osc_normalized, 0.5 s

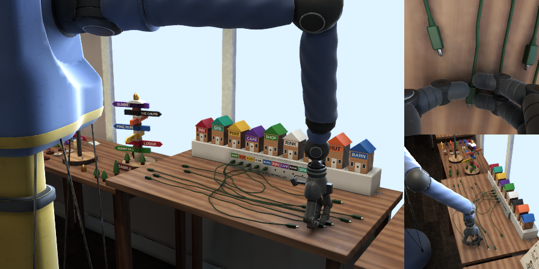R 330 -837 10, 7 -6 -100, 94 -34 9, 4, tips 0 -15 158, 15 11 160, -15 13 159. Base. Camera -1039 -843 649, 93 27 -25, 28 -96 0

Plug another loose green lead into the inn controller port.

[0.508, 0.329, 0.201, 0.002, -0.025, 0.410, 1.00, 0.000, 0.000, 0.000, 0.000, -0.006, 0.000, 0.000, -0.006, 0.000, 0.000, 0.000, 0.000]
